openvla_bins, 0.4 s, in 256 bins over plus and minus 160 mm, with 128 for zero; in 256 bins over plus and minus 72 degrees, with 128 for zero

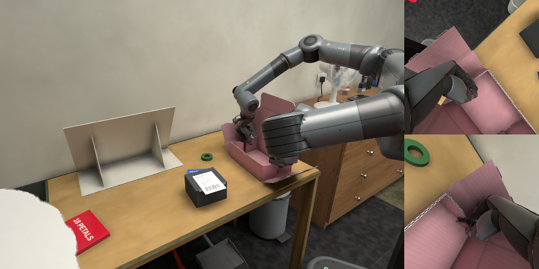R 219 35 1186, 42 87 25, -39 -7 92, 2, tips 16 34 123, 24 52 125, 6 53 124, -14 43 56. L 279 100 988, -39 33 86, -21 -94 27, 0, tips 17 -39 123, 24 -50 124, 6 -47 123, -12 -43 117. Base. Camera 592, -3 -91 -41

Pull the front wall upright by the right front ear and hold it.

98 75 99 115 128 150 81 128 116 128 129 142 128 128 142 128 128 127 132 128 128 128 128 128 128 0 128 128 128 128 128 128 128 128 128 128 128 128 128 128 128
